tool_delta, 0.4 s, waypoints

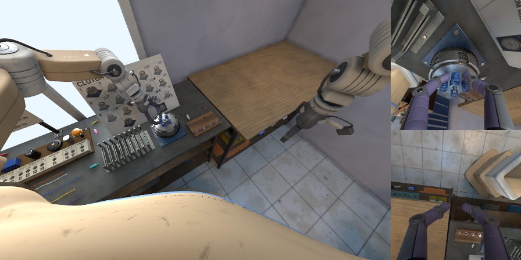R 326 399 229, 0 100 -1, -80 0 -60, 24, tips 0 -21 146, 0 20 147. L -184 525 401, 34 94 -5, 14 0 99, 23, tips 0 20 146, 0 -19 147. Base. Head 8 57. Camera 1428, 0 84 54, 100 0 0

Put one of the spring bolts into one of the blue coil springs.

R500500500500500500499t500500500i500501500 L487484462500500500501t500500500i500499500 B501500500
